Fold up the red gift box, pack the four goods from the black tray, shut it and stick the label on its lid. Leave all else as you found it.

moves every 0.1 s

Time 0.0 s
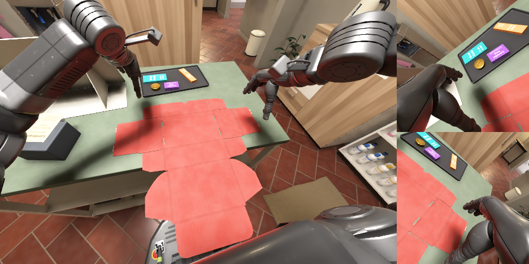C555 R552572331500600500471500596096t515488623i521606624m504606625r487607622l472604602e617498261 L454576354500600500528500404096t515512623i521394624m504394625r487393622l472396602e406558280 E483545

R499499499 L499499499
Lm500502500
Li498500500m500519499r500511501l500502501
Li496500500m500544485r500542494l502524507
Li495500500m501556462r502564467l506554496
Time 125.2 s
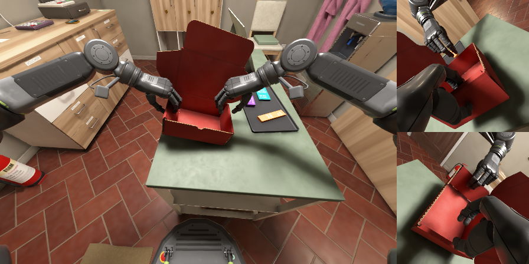C551 R529581341482598510402482502032t515523624i524570625m506570625r490540566l479539560e616550286 L477582341518598508402518502024t516473623i523434624m506434624r490455558l478459551e391548286 E500541

hold
Lt500495499i499503500
hold
hold
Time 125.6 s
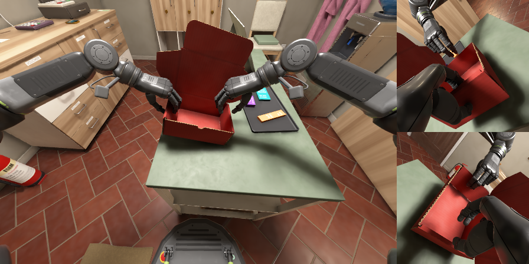C551 R529581341482598510402482502032t515523624i524570625m506570625r490540566l479539560e616550286 L477582341518598508402518502023t516473623i522435624m506435624r490455558l478459551e391548286 E500541

hold
Li500502499m499502500
R501499499 L500500499
R503499499 L500505499500500499500
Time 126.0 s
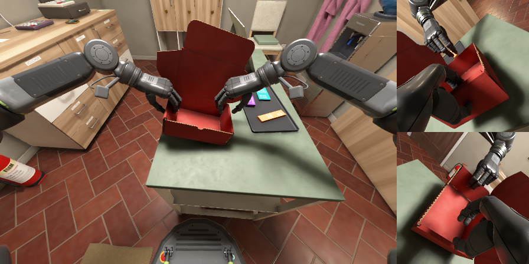C551 R529581341483598510402482502032t515523624i524570625m506570625r490540566l479539560e616550286 L477583341518598508402518502022t515472623i522435624m505435624r490455558l478459551e391548286 E500541

R505499499 L499511499500500498500e499505499
R506500499 L499515500500500497500e498508498
R506499499 L499515500500500496500t501496499e498509498
L499516500499500496500m501502499
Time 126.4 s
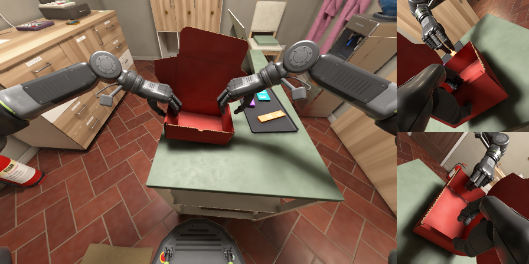C551 R531582341483598510402482502032t515523624i524570625m506570625r490540566l479539560e617551285 L477589342522597508402522502022t515472623i522436624m505436624r490455558l478459551e390551285 E500541

L499514500500500497500
R500499499 L499514500500500497500i501501499m501501499
R500500499 L499513500500500497500i501501500
R501508499500500502500 L499512500500500497500
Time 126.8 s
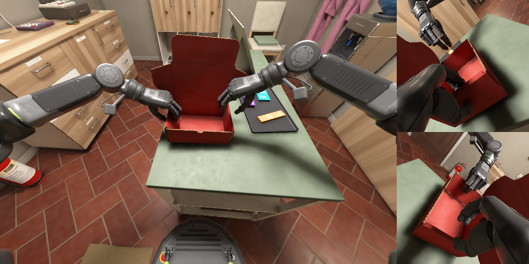C551 R531582341483598510402482502032t515523624i524570625m506570625r490540566l479539560e617551284 L477595342526596508403526502021t516472623i523436623m506436623r490455558l478459551e389556284 E500541

R502518499500500505500 L499510500500500497500
R503525500500499506500 L500507500500500496500
R504525500501499506500 L500505500m499500500
R503525500500500506500 L500502499500500498500i499501500
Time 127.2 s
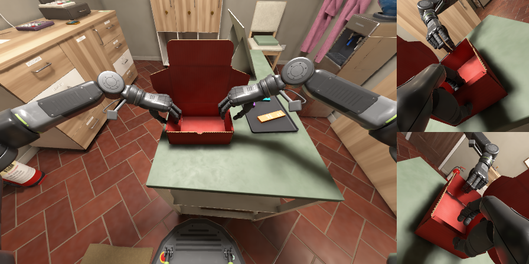C551 R532590341476596510403475501032t515523624i524570625m506570625r490540566l479539560e619557282 L476598342530595508405530502021t516471623i523436624m506436623r490455558l478459551e389559283 E500541

R503523500500500506500
R502516500500500504500 Lt499498500m500500501
R501506500 L500500499
Lt500499500
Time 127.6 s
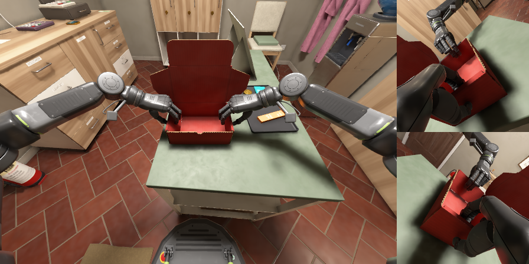C551 R533597341470595510405470502032t515523624i524570625m506570625r490540566l479539560e620563281 L476598342531595507405531502021t516471623i522435624m505435624r490455558l478459551e389560283 E500541

Li500501499
hold
Lt500499500
Lt500501500m500501499
R500498499
hold
Li500501500
Lm501500500
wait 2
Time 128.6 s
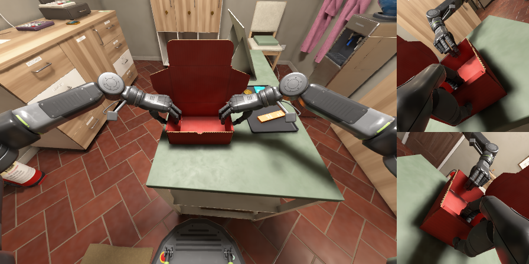C551 R533597341470595510405470502032t515523624i524570625m506570625r490540566l479539560e620563281 L476599342531595507405531502022t515472623i522435624m506435624r490455558l478459551e389560283 E500541

R499500500500499499500t500504500i500495500m500495500 L500501499500499497500t500507501i501494501m500492500r500501501l500501501
R498502501500499497500t500510500i500490500m500489500 L501503498500498495500t500514502i501486502m500485501r500503504l501503503
R497503501500499496500t501503500i500499500m500498500 L501505498500498494500t500516501i501484501r500502504l501502505
R497503501500499495500t501511498i499495499m500495498r500500498l500500498e495493507 L502505498500499494500t500508500i501486500m500493501r500504505
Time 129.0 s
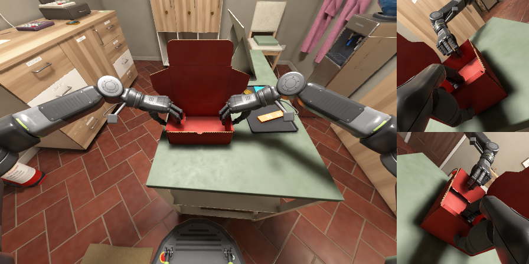C551 R532598342473596509404473501018t515530624i524563625m506563626r490540566l479539560e619562282 L477599342536593509407536500046t515484624i523423625m506423625r490458560l479461554e388562282 E500541

R499503500500499494500t500501500i500496500m500496500r500501500l501500500 L502507498500500494500t500502500i501491500r500502506
R500503500500499494500t500497500i500496500m500495500 L502508498500500494500i501500500r500502506l500500502
R500503500500500494500t500495501i501496501m500497501r500500501l500500501 L501509498499500494500i500505500r500502506
R501503500500500493500i500495500m500495500 L501510498498500494500t500499500r500501505l500500502
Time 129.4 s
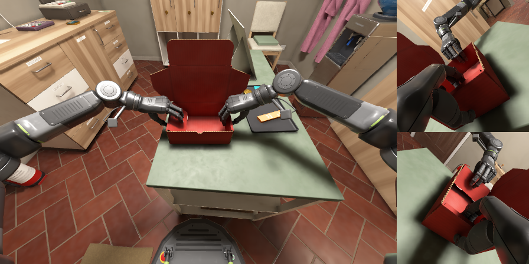C551 R532599343481598509402481500016t515529624i524560625m506559625r490540565l479539560e617559285 L478599343545589510411545500052t515486624i524418625m506421625r490460564l478461557e387566281 E500541

R501505499500500493500i500495500 L502511498498501494500r500501505
R501506500500500494500i500493500m500495500 L503512498498501495500l501500502
R501506499499500496500t500503499i500498499m500499499 L503514498e502506501
Rt501513497i499494497m500495497r500501500l501500499 L503516498497501502500
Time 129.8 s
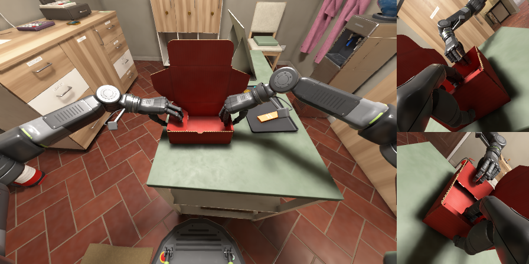C551 R533599343488599510401488500013t515527624i524555626m506556626r490540564l478539560e616557287 L478599343551585511414552500049t515485624i524421625m506421625r490460566l479461559e387569280 E500541

Rt502523493i497490495m499490494r500501498l501500497 L504517498497501506500
Rt503526490i497487494m499487493r500500497 L506517498497500510500
R502505499r500500497l501500497 L507517498497500512500
Rt502523491i497487495m500488494r499500497l501501497 L508516498496501514500r501501505
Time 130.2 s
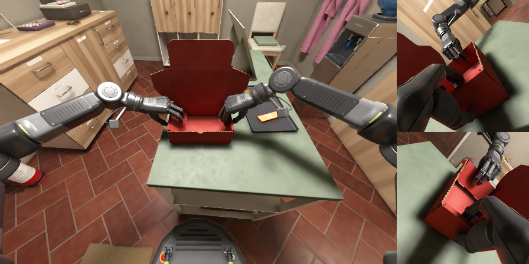C551 R533599343489599510401488500004t515535623i524554625m506554624r490541561l479539557e616557287 L478599343542590513410543500049t515485624i524421625m506421625r490460564l479461559e387564282 E500541

L508514498496502515500
Rr500501497l500500498 L508513498496502514500r500501507
Rl500500498 L508513497496501509500r500500509
Lr499499510
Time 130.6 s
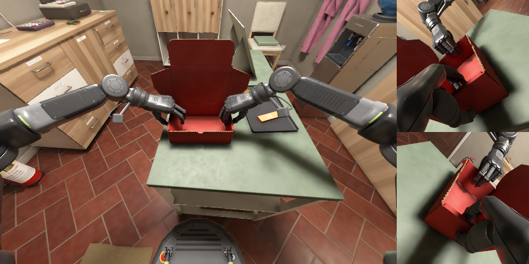C551 R533599343489599510401489500004t515535623i523554625m508554624r490542558l479539554e616557287 L479600343528595512404528499049t515485624i524421625m506421625r491462561l479461559e390559285 E500541

Rt503522491r499501498l500501498 Lr499498511
L504512497t500497500i500503500m500502500r499498508
L503507497497502496500t500495500i500505500m500504500r500498506
L501502497497502491500m500504500r500498505
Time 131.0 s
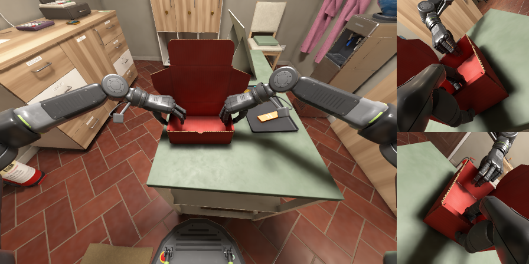C551 R533599343489599510401489500004t516535623i523554625m508554624r490543556l478540552e616557286 L479600343528595512404528499047t515484624i524422625m506422625r490462562l479461560e390559285 E500541

Rm497488494l500501499 L499500497497502491500t500496500i500504500m500504500r500498504
L498500498498501495500t500494500i500504500m500504500
L499501498499501502500t500497500i500504500m500504500e501494501
L499501498499500508500t500495500i500499500m500507500
